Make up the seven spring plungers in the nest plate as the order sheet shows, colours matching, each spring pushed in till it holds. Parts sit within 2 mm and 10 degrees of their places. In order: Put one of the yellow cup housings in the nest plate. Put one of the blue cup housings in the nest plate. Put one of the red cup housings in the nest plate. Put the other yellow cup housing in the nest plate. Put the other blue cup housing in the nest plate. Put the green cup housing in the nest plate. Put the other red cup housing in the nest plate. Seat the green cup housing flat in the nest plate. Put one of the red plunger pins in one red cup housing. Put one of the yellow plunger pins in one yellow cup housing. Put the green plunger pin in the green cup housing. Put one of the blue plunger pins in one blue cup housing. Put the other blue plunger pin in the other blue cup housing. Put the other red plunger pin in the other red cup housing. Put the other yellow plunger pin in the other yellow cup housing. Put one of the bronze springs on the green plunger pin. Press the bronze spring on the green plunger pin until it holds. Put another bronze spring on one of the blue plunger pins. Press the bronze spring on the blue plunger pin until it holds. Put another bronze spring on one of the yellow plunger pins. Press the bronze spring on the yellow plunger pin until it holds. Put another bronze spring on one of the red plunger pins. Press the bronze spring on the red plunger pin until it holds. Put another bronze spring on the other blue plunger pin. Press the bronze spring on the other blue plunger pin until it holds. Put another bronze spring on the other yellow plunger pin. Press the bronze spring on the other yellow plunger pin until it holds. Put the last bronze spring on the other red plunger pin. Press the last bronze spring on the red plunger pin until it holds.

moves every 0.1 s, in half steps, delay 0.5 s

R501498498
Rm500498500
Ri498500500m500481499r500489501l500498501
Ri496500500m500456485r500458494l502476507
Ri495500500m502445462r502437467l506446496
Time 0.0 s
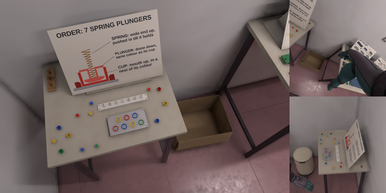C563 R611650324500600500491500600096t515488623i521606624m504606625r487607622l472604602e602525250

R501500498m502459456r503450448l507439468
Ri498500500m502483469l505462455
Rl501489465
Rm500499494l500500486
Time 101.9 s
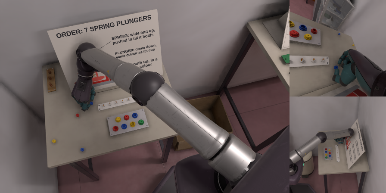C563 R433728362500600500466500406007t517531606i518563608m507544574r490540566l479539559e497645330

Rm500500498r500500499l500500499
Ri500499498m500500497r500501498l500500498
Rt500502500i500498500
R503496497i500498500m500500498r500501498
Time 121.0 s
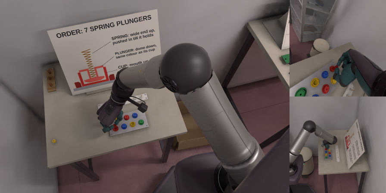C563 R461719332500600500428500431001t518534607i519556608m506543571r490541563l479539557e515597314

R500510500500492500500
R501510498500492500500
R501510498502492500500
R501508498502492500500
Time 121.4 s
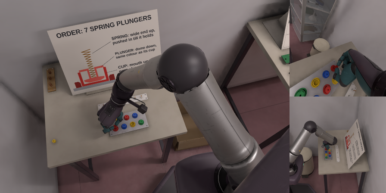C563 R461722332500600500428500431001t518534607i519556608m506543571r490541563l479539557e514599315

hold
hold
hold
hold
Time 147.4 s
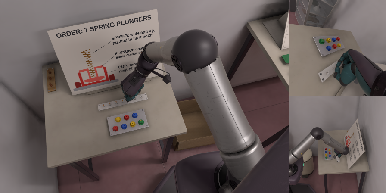C563 R480723366492599508430500429000t517537607i519552608m507543571r490541563l479540557e523605330

R503500427e502472465
R501502444502500493500e497480470
R501504463503500495500
R501504479503500495500
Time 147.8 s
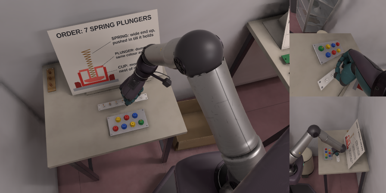C563 R480719358494599510430503429000t517537607i519552608m507543571r490541563l479540557e523600324

R501502489
hold
hold
hold
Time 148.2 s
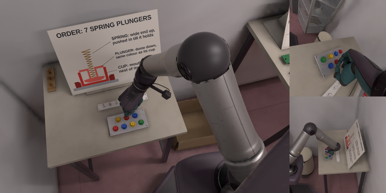C563 R481719347498599512430507429000t517537607i519552608m507543571r490541563l479540557e523594318

hold
hold
hold
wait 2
R501500498
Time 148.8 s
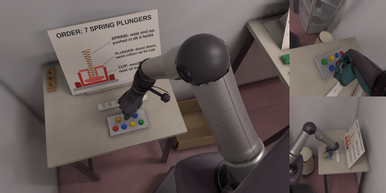C563 R480719346499599513430509429000t517537607i519552608m507543571r490541563l479540557e523594316

R501504498
R501506496
R501508496
R501508496
R500506498
hold
R498502500
hold
R500502498
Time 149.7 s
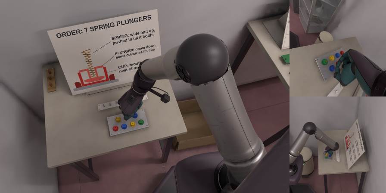C563 R480720345499599513430509429000t517537607i519552608m507543571r490541563l479540557e522594317

hold
R502500500
hold
hold
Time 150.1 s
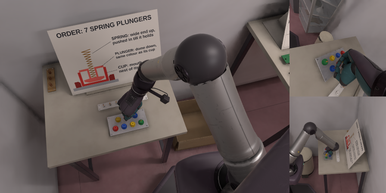C563 R480721345499599513430509429000t517537607i519552608m507543571r490541563l479540557e522595317

hold
hold
hold
hold
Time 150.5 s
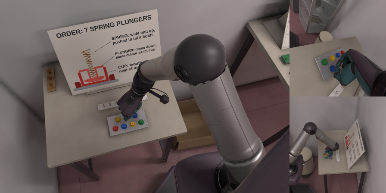C563 R480722345499599513430509429000t517537607i519552608m507543571r490541563l479540557e522595318

hold
R503500497
R503502497499500502500
R503502497497500503500
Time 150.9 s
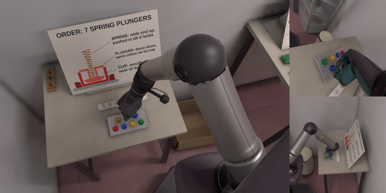C563 R480722345499599513430509429000t517537607i519552608m507543571r490541563l479540557e522595318

R502502500497500503500
R502502500497500503500
hold
hold
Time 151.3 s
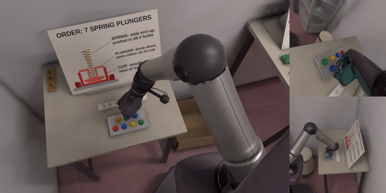C563 R480722345499599513430509429000t517537607i519552608m507543571r490541563l479540557e522595318

hold
hold
R502496500t501501499i500499499
R504492501t500501500i500500499
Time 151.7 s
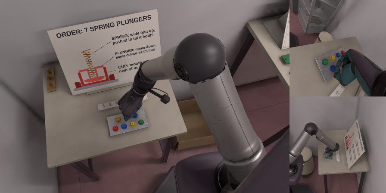C563 R480722345498599511430507429000t517537607i519552608m507543571r490541563l479540557e522596319

R510492506493500504500t500499500i500501500
R517494510485500508500t500497500i500503500
R520496514476500510500t500494500i499506500
R518498514474498511500t500497500i499508500m500500502r500500502l500500501
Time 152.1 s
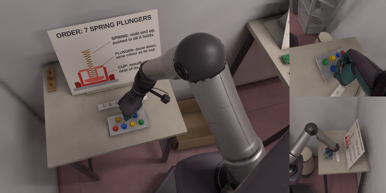C563 R480723345497599511430506429000t517537607i519552608m507543571r490541563l479540557e522596319

R510498508480498509500l500500502
R505500503m500500502r500500502
R502502500m500500502r500500502
R502506500498500500500l501499501
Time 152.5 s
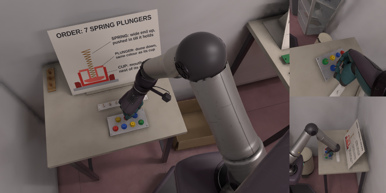C563 R481722346496600508430503429000t517536606i519553608m507543571r490541563l479540557e523596321

R502510500
R502510500
R504510499
R503510497
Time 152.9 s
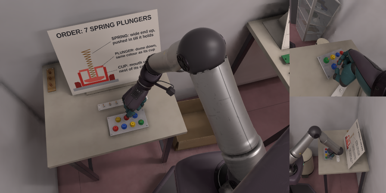C563 R483722347491600496430491429003t517533606i518560608m507543573r490541565l478540558e525600327

R501508498
R501506498
R502504500
hold
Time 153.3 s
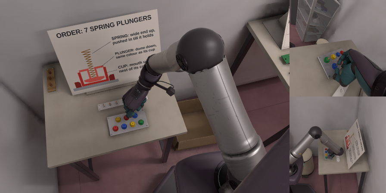C563 R483723347491599495431490429003t517533606i518561608m507543574r490540566l479539560e524602328

hold
R502498500
R501494498i499501501
R501486498
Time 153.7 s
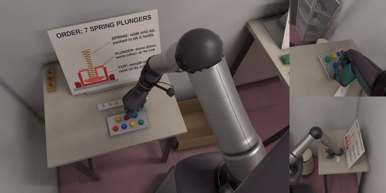C563 R483724347491599495430490429003t517533606i518560607m507543574r490540566l479539560e524602328

R502478500i499501501
R498480507504500501500
R490484519508500500500
R478490543512500499500
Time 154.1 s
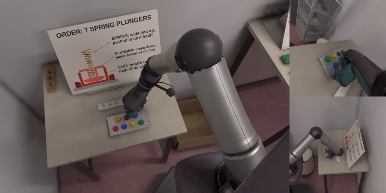C563 R483725347491599495430490429003t517533606i518560607m507543574r490540566l479539560e524603328

R466496564514500499500i500499500
R461504576516500500500
R461510576516502500500
R471520557515502501500
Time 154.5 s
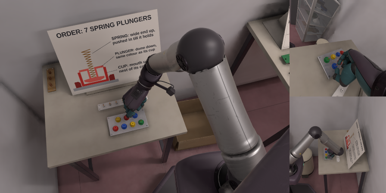C563 R483722348491599495430490429004t517533606i518561608m507543574r490540566l479539560e524601327

R482524535
R492520516
hold
hold
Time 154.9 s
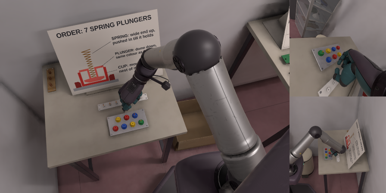C563 R478721357491600502430496428003t517533606i518561608m507543574r490540566l479539560e522603328

hold
hold
hold
hold
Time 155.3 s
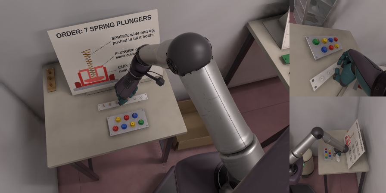C563 R474725364492599508430500429003t517533606i518561608m507543574r490540566l479539560e520607330

hold
R503498497t500504500i501494500
hold
Rt500504500i501494499
Ri501495499
hold
Rt500502500
Rt500499499i500499499r500500499
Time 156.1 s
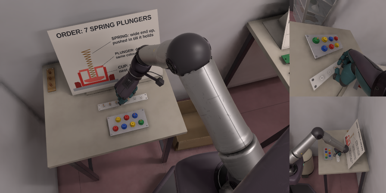C563 R474726365491599509430500429002t517534606i518559609m507543574r490540566l479539560e520608330

Rm500500498r500500498l500500498
Rt500501499i500497499r500500497
Rm500500497
R502496500l500501499
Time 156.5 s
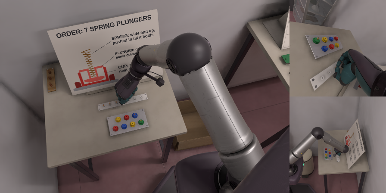C563 R474726365491599509430500429000t518538607i519553608m507543574r490540566l479539560e520608330

R502492500
R502486500
R501482498l501500499
R503474495
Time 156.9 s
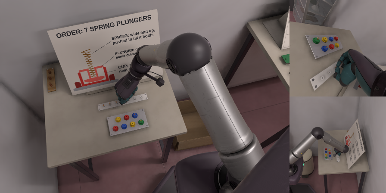C563 R474726365491599509430500429000t517537606i519552607m507543573r490540564l479539558e520608330

R503468489500500498500
R505468472501500498500
R508472451503500495500
R512480425
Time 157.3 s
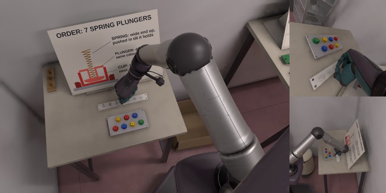C563 R474725365491599509430500429000t517537607i519551608m507543571r490540563l478540557e520607330

R516488407503500495500e511452454
R516494399503500495500e513456453
R517498401503500495500
R513498412503500495500
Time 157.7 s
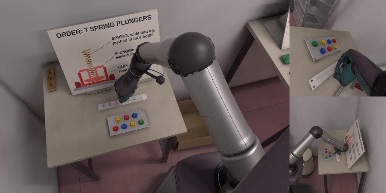C563 R474720363492599509430500429000t517537607i519551608m507543571r490540563l479540556e520604327

R511500427503500495500
R509502446502500493500
R507506463503500495500
R505504478
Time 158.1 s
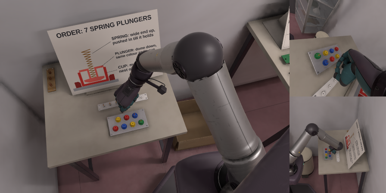C563 R476718350494599510430504429000t517537607i519551608m507543571r490540563l479540556e522596320

R501502489501500498500
hold
hold
hold
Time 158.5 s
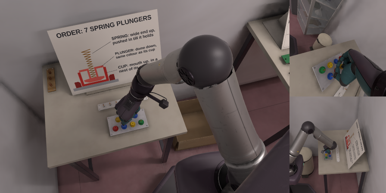C563 R478718338497599512430507429000t517537607i519551608m507543571r490540563l479540556e523592314

hold
hold
hold
hold
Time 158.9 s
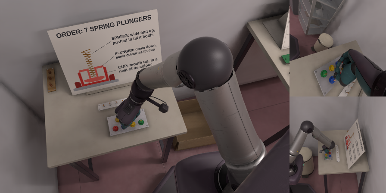C563 R478719336499599513430509429000t517537607i519551608m507543571r490540563l479540556e522591312

hold
R503500497
R503504497
R505506497
R506508499
R504506499
R502506500
R500504498
R498502499
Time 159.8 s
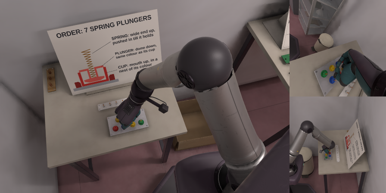C563 R478720336499599513430509429000t517537607i519551608m507543571r490540563l479540556e522591312

R498502499
hold
R502502500
hold
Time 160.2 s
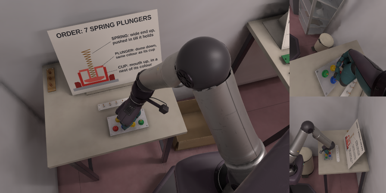C563 R479721335499599513430509429000t517537607i519551608m507543571r490540563l479540556e522592313

R504500501
hold
hold
hold
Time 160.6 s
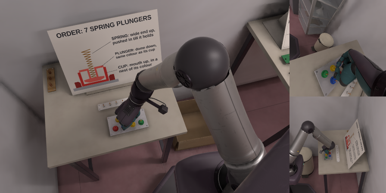C563 R478721336499599513430509429000t517537607i519551608m507543571r490540563l479540556e522592313

hold
hold
hold
hold
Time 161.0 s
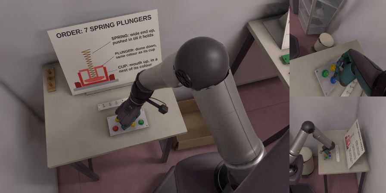C563 R478722336499599513430509429000t517537607i519551608m507543571r490540563l479540556e522593314

R501500498
R501502496
hold
R501504498
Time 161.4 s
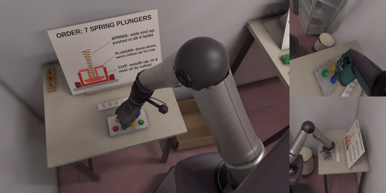C563 R478722336499599513430509429000t517537607i519551608m507543571r490540563l479540556e522593314

hold
hold
hold
hold
